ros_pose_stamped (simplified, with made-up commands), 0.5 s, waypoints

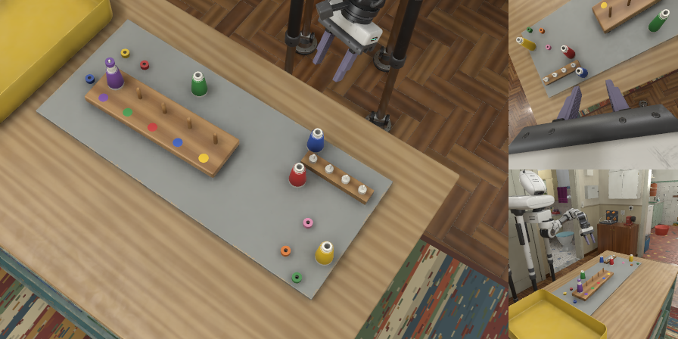R 633 -16 186, 41 -23 -88, -57 -82 -5, 46. Camera 1439 16 1319, -44 -10 -90, -24 97 1
pose: {position: {x: 0.6329, y: -0.0156, z: 0.1864}, orientation: {x: 0.924, y: -0.297, z: 0.236, w: 0.050}}
gripper: {position: 0.0458}

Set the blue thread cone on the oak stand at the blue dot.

pose: {position: {x: 0.6821, y: -0.0190, z: 0.1114}, orientation: {x: 0.941, y: -0.022, z: 0.339, w: 0.008}}
